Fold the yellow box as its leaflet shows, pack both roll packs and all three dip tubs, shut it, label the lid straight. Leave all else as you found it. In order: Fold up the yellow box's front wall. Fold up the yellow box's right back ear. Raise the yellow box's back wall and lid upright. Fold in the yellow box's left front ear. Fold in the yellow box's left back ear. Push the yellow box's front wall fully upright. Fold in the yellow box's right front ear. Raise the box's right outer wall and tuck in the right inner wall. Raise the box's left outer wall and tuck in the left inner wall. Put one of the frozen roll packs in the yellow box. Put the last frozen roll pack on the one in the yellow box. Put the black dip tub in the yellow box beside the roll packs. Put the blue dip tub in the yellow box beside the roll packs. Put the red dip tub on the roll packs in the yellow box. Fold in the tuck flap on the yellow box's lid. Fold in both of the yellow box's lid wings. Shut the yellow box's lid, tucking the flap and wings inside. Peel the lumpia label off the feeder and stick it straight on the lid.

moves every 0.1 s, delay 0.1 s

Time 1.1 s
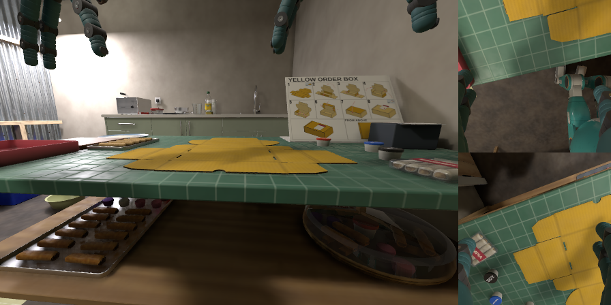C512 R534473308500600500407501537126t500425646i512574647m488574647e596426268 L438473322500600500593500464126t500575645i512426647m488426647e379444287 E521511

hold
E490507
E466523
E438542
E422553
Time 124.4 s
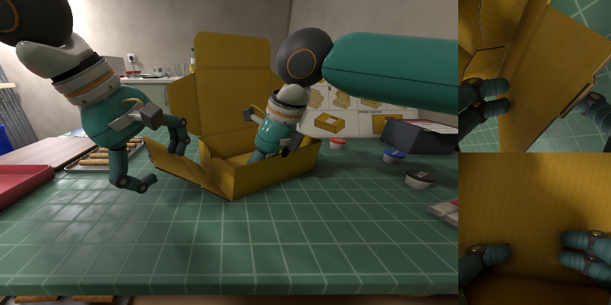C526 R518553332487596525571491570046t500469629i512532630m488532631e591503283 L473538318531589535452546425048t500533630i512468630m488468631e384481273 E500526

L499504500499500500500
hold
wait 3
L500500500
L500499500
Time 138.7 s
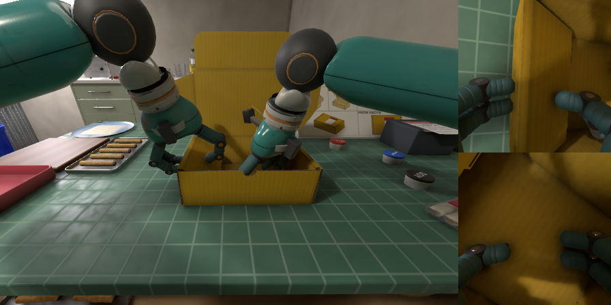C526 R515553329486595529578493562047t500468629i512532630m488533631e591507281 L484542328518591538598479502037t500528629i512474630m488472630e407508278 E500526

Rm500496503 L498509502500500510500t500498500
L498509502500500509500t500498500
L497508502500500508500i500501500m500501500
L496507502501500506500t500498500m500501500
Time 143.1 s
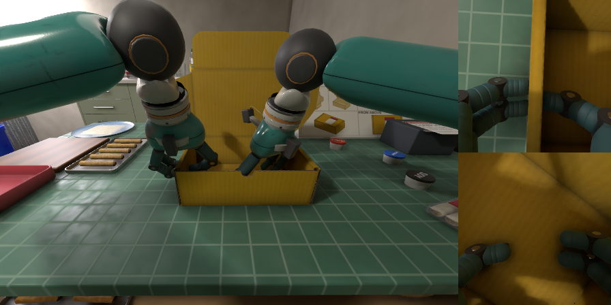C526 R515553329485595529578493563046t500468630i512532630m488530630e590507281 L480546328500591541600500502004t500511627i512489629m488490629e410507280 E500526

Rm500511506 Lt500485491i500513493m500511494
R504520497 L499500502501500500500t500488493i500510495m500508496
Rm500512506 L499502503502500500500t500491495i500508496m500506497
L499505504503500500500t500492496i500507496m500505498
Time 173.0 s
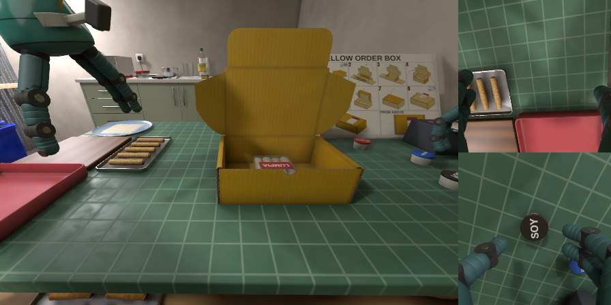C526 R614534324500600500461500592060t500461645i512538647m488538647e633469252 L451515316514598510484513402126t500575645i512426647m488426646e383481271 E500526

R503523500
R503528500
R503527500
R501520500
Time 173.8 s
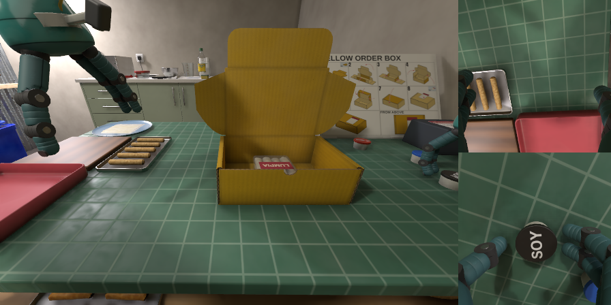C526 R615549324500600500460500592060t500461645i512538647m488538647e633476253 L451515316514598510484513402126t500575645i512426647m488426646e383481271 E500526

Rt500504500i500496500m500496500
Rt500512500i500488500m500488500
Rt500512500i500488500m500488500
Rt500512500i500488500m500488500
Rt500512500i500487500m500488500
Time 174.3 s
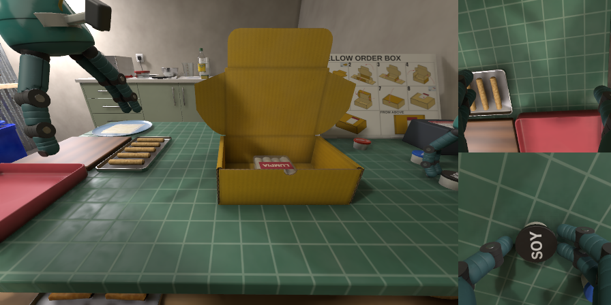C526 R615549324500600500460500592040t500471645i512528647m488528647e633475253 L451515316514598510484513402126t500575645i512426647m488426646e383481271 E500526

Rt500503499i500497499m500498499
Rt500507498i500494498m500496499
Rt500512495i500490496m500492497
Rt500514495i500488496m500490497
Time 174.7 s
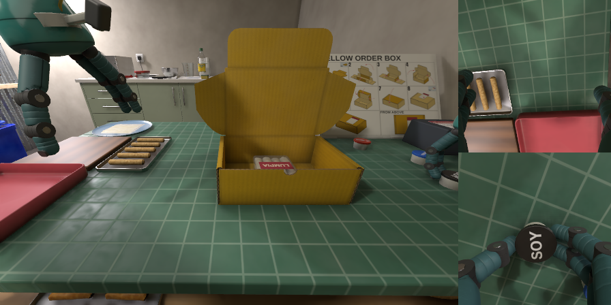C526 R615549324500600500460500592032t500475645i512525647m488524646e633475253 L451515316514598510484513402126t500575645i512426647m488426646e383481271 E500526

Rt500515495i500487496m500489497
hold
Rt500511497i500489497m500491498
Rt500509498i500490498m500493499
R500498500
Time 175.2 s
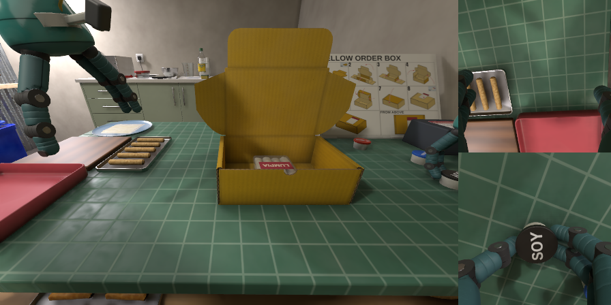C526 R615549324500600500460500592030t500476645i512524646m488523646e633475253 L451515316514598510484513402126t500575645i512426647m488426646e383481271 E500526

R500486500m500493498
R499472500
R495461500500501500500
R487458500500502500500
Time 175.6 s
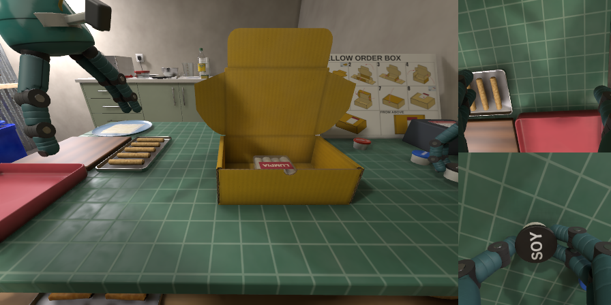C526 R614540324500600500461500592030t500476645i512524647m488522646e633471252 L451515316514598510484513402126t500575645i512426647m488426646e383481271 E500526

R472467502500504500500
R456480502499507500500e492498516
R445490503499509500500
R440494504500509501500
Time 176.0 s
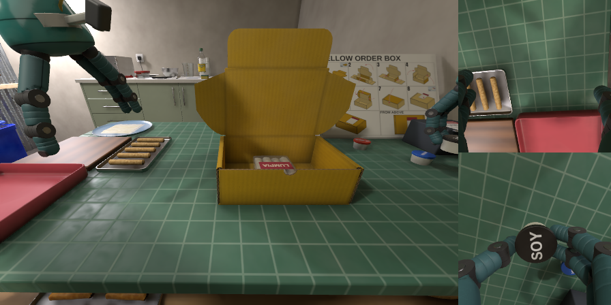C526 R600528325501600500468500595030t500476645i512524647m488522646e630470258 L451515316514598510484513402126t500575645i512426647m488426646e383481271 E500526

R439497504500509501500
R439496504500509500500
R439496504500509500500
R438496503499509501500
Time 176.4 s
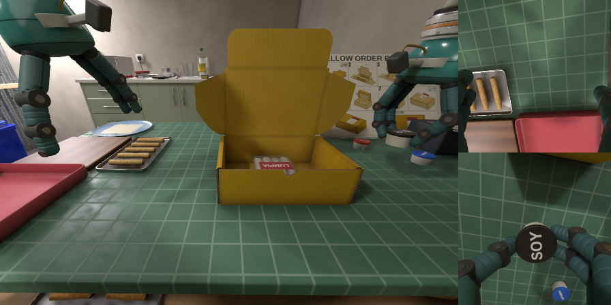C526 R573526326500600500482500598030t500476645i512524647m488522646e619476272 L451515316514598510484513402126t500575645i512426647m488426646e383481271 E500526

R441496503499509501500
R444496503500509500500e465504529
R454497503500508500500
R464497502501505501500
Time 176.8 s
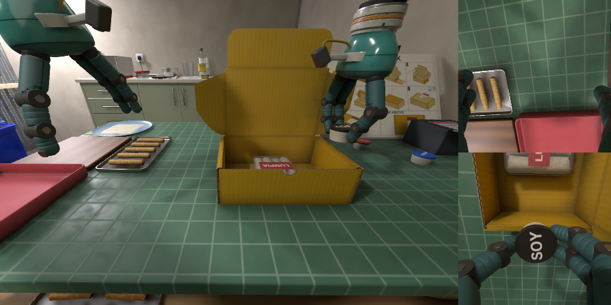C526 R547524327500600500495500600030t500476645i512524647m488522646e604478285 L451515316514598510484513402126t500575645i512426647m488426646e383481271 E500526

R481499501501503501500
R495500500500501500500
hold
hold
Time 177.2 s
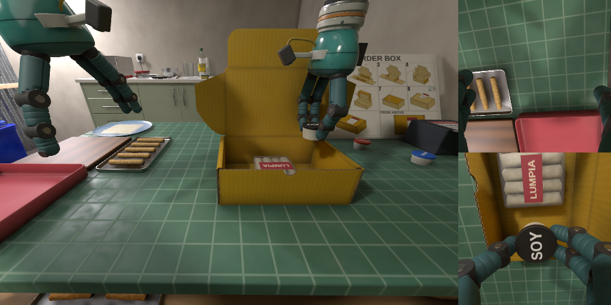C526 R540524328500600500499500600030t500476645i512524647m488522646e601479287 L451515316514598510484513402126t500575645i512426647m488426646e383481271 E500526

R501508500
R501518500
R502526500
R502531500
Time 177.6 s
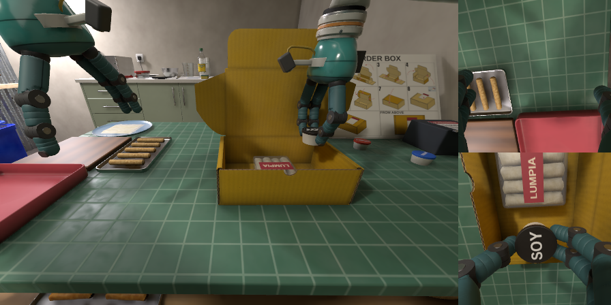C526 R540529328500600500499500600030t500476645i512524647m488522646e601482286 L451515316514598510484513402126t500575645i512426647m488426646e383481271 E500526

R502534500
R501533500
R501526500
R501517500
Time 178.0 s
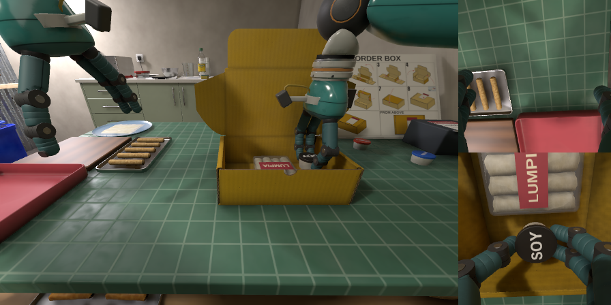C526 R541544328500600500499500600030t500476645i512524647m488522646e601489284 L451515316514598510484513402126t500575645i512426647m488426646e383481271 E500526

R500511500
R500508500t500508498i500493498m500495499
Rt500503499i500498499m500498499
Rt500499500i500501500m500501500
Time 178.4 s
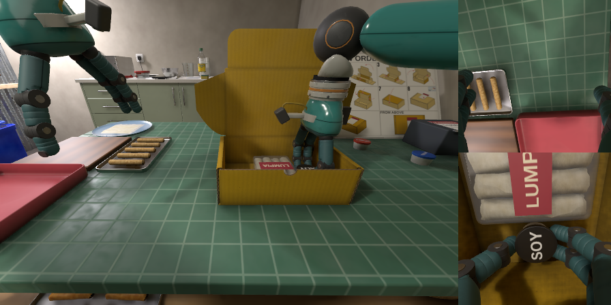C526 R541548328500600500499500600031t500476645i512524647m488523646e601491283 L451515316514598510484513402126t500575645i512426647m488426646e383481271 E500526

Rt500498500i500502500m500502500
R500500500t500497500i500503500m500503500
Rt500496500i500504500m500504500
Rt500493500i500506500m500508500
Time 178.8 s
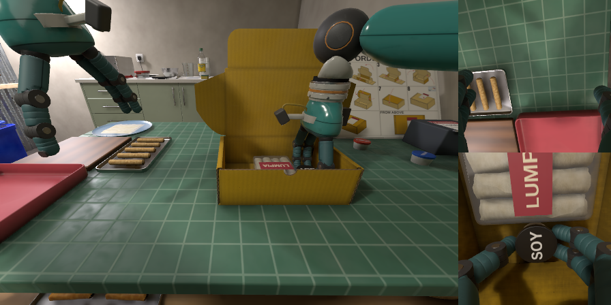C526 R541548328500600500499500600037t500472645i512528647m488526647e601491283 L451515316514598510484513402126t500575645i512426647m488426646e383481271 E500526

Rt500495500m500506500
hold
hold
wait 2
R500484500
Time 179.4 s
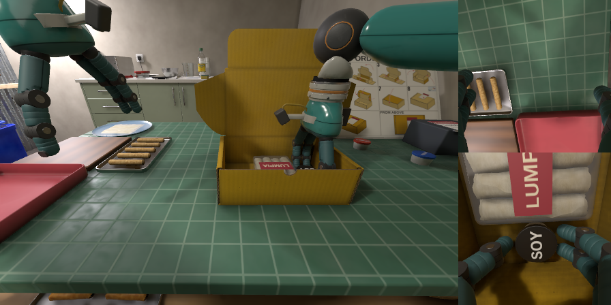C526 R541548328500600500499500600047t500467645i512532647m488532647e601491283 L451515316514598510484513402126t500575645i512426647m488426646e383481271 E500526

R500467500
R500452500e502475506
R504447500t500496500i500504500m500504500e504471506
R518455501t500494500i500506500m500506500
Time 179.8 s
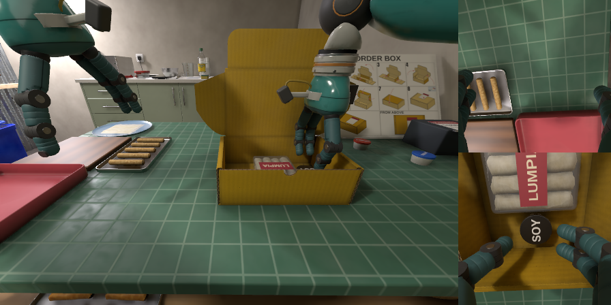C526 R542532328500600501499499600048t500467645i512532647m488532647e603481285 L451515316514598510484513402126t500575645i512426647m488426646e383481271 E500526

R536472502t500494500
R552485504
R561497505500499500500m500502500
R565501507
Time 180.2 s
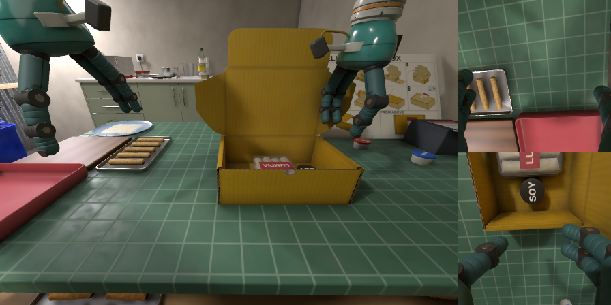C526 R559521329500600500499500600059t500461645i512538647m488537647e615475277 L451515316514598510484513402126t500575645i512426647m488426646e383481271 E500526

R565501508500499500500
R563503512
R560505517500499499500
R559507524500498499500
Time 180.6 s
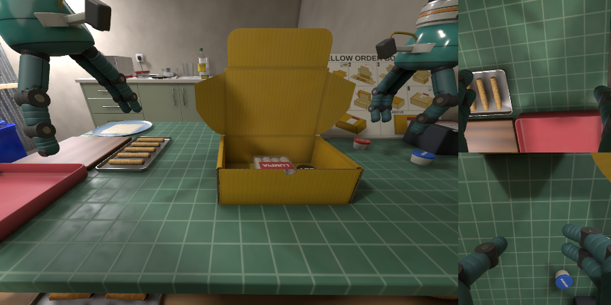C526 R588522334499600500497500600060t500461645i512538647m488538647e623472268 L451515316514598510484513402126t500575645i512426647m488426646e383481271 E500526

R557510528e495498506
R553516527500499499500e491500510
R550519524501499499500
R541522515
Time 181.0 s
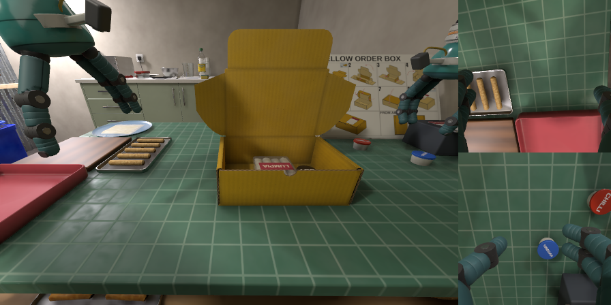C526 R612528345499600499495501600060t500461645i512538647m488538647e620473272 L451515316514598510484513402126t500575645i512426647m488426646e383482271 E500526

R530519509
R516512504
R504504501
hold
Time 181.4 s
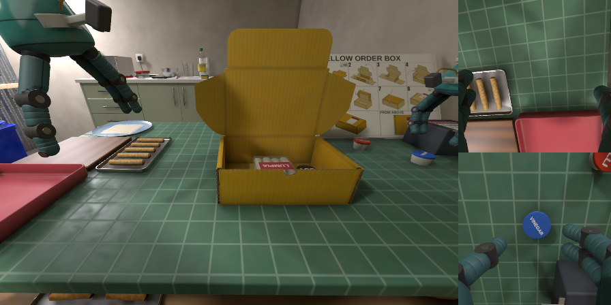C526 R623534349500600500495500600060t500461645i512538647m488538647e617475274 L451515316514598510484513402126t500575645i512426647m488426646e383481271 E500526

hold
R500512501
R500523501
R500528501
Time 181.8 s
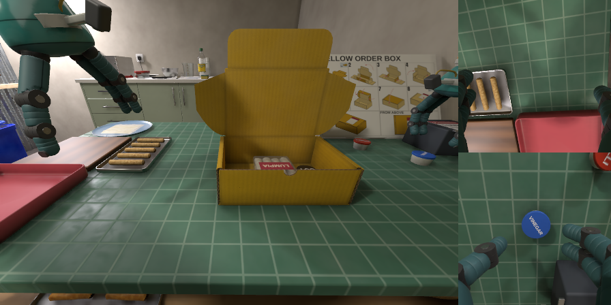C526 R623538349500600500495500600060t500461645i512538647m488538647e617477274 L451515316514598510484513402126t500575645i512426647m488426646e383481271 E500526

R500526501
R499520500
R500512500
R500506500
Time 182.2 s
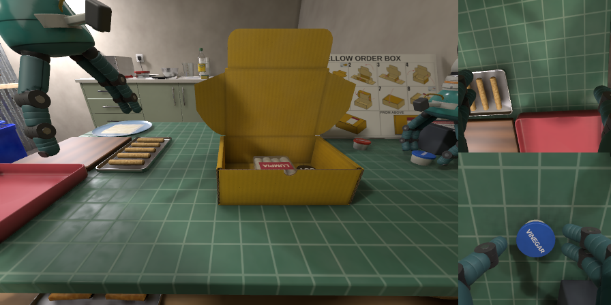C526 R623548349500600500495500600060t500461645i512538647m488538647e615482275 L451515316514598510484513402126t500575645i512426647m488426646e383481271 E500526

R500502500
hold
Rt500504500i500496500m500496500
Rt500512500i500488500m500488500
Rt500512500i500488500m500488500
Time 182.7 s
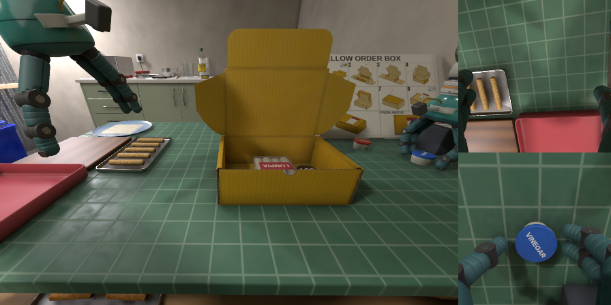C526 R623549349500600500495500600057t500463645i512537647m488536647e615482275 L451515316514598510484513402126t500575645i512426647m488426646e383481271 E500526

Rt500512500i500488500m500488500
Rt500512500i500487500m500488500
Rt500503499i500497499m500498499
Rt500507497i500494497m500496498
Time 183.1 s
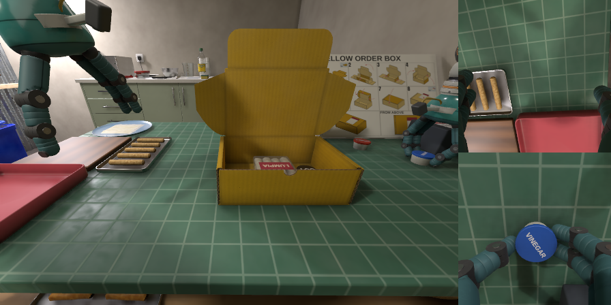C526 R623549349500600500495500600032t500475646i512525648m488524647e615482275 L451515316514598510484513402126t500575645i512426647m488426646e383481271 E500526

Rt500512495i500490496m500492497
Rt500514495i500489496m500490497
Rt500514496i500488497m500490498
Ri500487497m500490497
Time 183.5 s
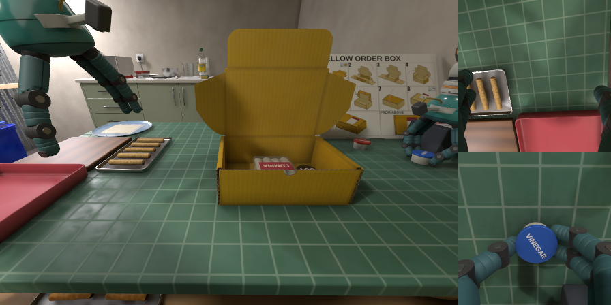C526 R623549349500600500495500600030t500476644i512524646m488523646e615482275 L451515316514598510484513402126t500575645i512426647m488426646e383481271 E500526

hold
hold
R500486500
R499470500
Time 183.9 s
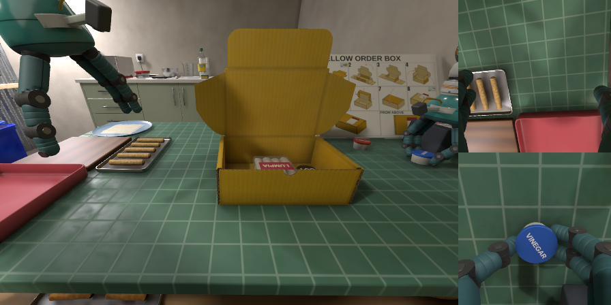C526 R623548349500600500495500600030t500476645i512524647m488523646e616481275 L451515316514598510484513402126t500575645i512426647m488426646e383481271 E500526

R494459497
R487457493
R473464487e514483487
R459477481e513488486
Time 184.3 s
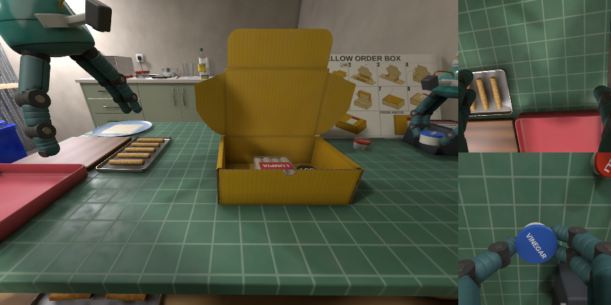C526 R619531347500600501495499600030t500476645i512524647m488523646e621473271 L451515316514598510484513402126t500575645i512426647m488426646e383481271 E500526

R450486476499501501500
R445489474499502501500
R443493476
R441494481
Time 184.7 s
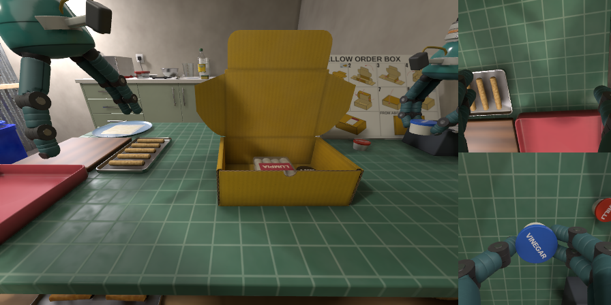C526 R597525336501600501496500600030t500476645i512524647m488523646e624472267 L451516316514598510484512402126t500575645i512426647m488426646e383482271 E500526

R439497487499501501500
R438499491
R437500494e476507525
R436500496
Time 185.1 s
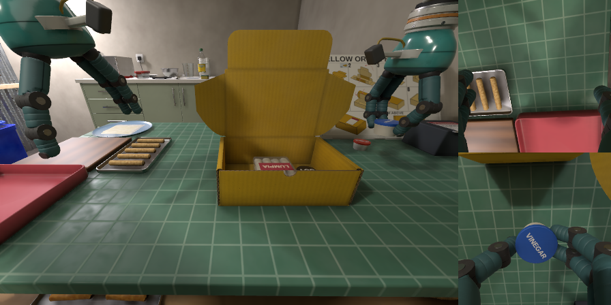C526 R570523331500600500497500600030t500476645i512524647m488523646e616476276 L451516316514598510484513402126t500575645i512426647m488426646e383482271 E500526

R437501497500501500500
R437501497
R437501497e460502526
R438501497500500501500e459493524
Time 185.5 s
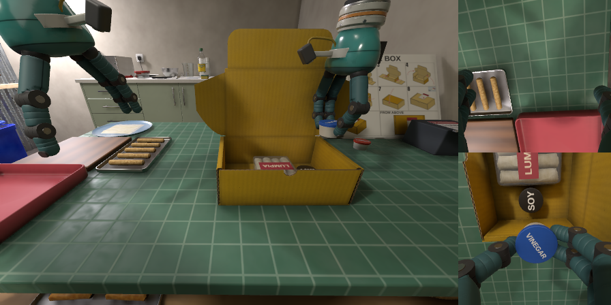C526 R542523329501600500498500600030t500476645i512524647m488523646e599478288 L451515316514598510484513402126t500575645i512426647m488426646e383481271 E500526

R439501497e456495521
R442501497e455499518
R452502497
R465500498500501501500
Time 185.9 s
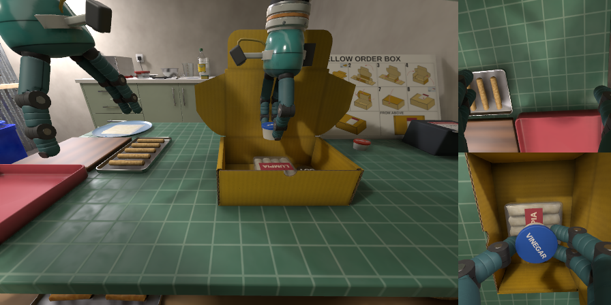C526 R515524328500600500498500600030t500476645i512524647m488523646e580477296 L451516316514598510484512402126t500575645i512426647m488426646e383482271 E500526

R481499499
R494500500
hold
hold
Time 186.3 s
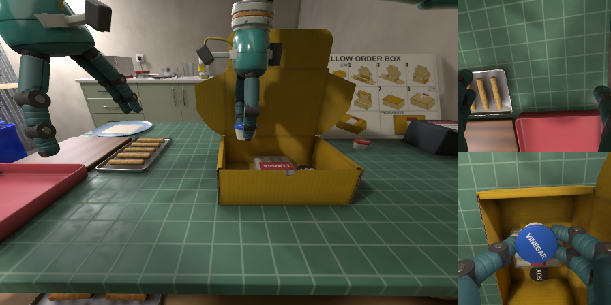C526 R508524327500600500499500600030t500476645i512524647m488523646e575477297 L451515316514598510484513402126t500575645i512426647m488426646e383481271 E500526

hold
hold
R501508500
R501518500
R500526500
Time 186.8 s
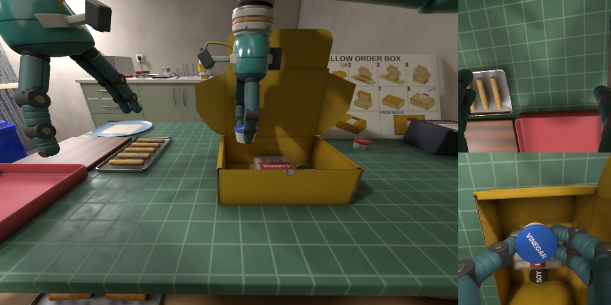C526 R508528327500600500499500600030t500476645i512524647m488523646e576479296 L451515316514598510484513402126t500575645i512426647m488426646e383481271 E500526

R499531500
R500534500
R500533500
R500526500
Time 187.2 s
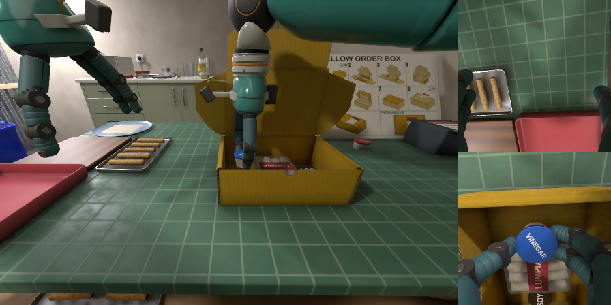C526 R508542327499600500499500600030t500476645i512524647m488523646e576487295 L451515316514598510484513402126t500575645i512426647m488426646e383481271 E500526

R500517500
R500511500
R500507500500500499500t500510497i500490497m500493498
R500503500t500503499i500497499m500498499
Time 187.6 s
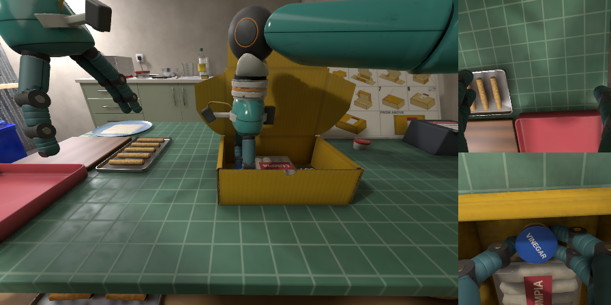C526 R508548327500600500499500600030t500476645i512524647m488523646e575490294 L451515316514598510484513402126t500575645i512426647m488426646e383481271 E500526

Rt500499500i500501500m500501500
R500500500t500498500i500502500m500502500
Rt500497500i500503500m500503500
Rt500496500i500504500m500504500
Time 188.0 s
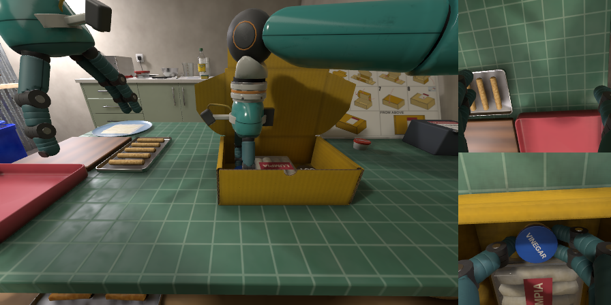C526 R508548327500600500499500600035t500474645i512527647m488525646e575490294 L451515316514598510484513402126t500575645i512426647m488426646e383481271 E500526

Rt500494500i500506500m500507500
hold
Ri500503500
Rt500498501
